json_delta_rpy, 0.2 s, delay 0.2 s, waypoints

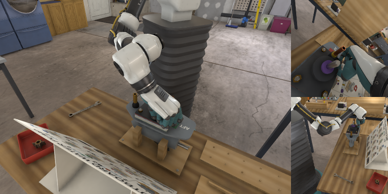R 501 -412 190, 0 0 -100, 80 60 0, 2, tips 18 34 106, 19 60 108, 6 44 71, -9 40 63, -21 40 57. Base. Camera 780 -631 562, -70 38 -61, 47 88 1

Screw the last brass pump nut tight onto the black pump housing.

{"arm": {"position": {"x": 1.4, "y": 1.5, "z": -0.7}, "rotation": {"roll": -0.2, "pitch": 0.1, "yaw": 38.1}, "grip": 0.05, "thumb": {"thumb_x": -0.3, "thumb_y": -0.6, "thumb_z": 0.4}, "index": {"index_x": -0.5, "index_y": 0.9, "index_z": -0.6}, "middle": {"middle_x": 0.0, "middle_y": 0.1, "middle_z": 2.2}, "ring": {"ring_x": -0.1, "ring_y": 0.1, "ring_z": 1.0}, "little": {"little_x": 0.2, "little_y": -0.2, "little_z": 1.8}}, "base": {"forward": 0.0, "left": 0.2, "turn_left": 0.0}}
